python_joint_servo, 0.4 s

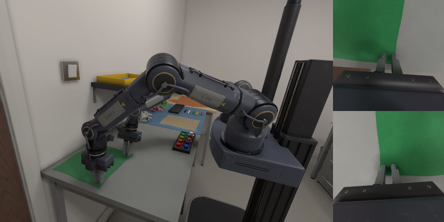R joints -18 94 27 40 -42 55 -46, 572 176 15, 1 24 -97, 100 -1 1, 14. L joints 24 64 5 64 -31 48 -93, 573 379 13, 1 0 -100, -100 1 -1, 14. Torso joints 538. Base. Camera 200 780 480, 27 -91 -31, -95 -31 8
right.servo_j([-0.320, 1.645, 0.474, 0.690, -0.728, 0.961, -0.797])
right.gripper.move(0.014)
left.servo_j([0.423, 1.113, 0.080, 1.125, -0.539, 0.831, -1.619])
left.gripper.move(0.014)
torso.move(0.538)
base.move(0.000, 0.000, 0.000)

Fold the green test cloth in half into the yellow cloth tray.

right.servo_j([-0.301, 1.575, 0.469, 0.911, -0.796, 0.862, -0.662])
left.servo_j([0.443, 1.045, 0.055, 1.296, -0.560, 0.731, -1.588])
torso.move(0.539)
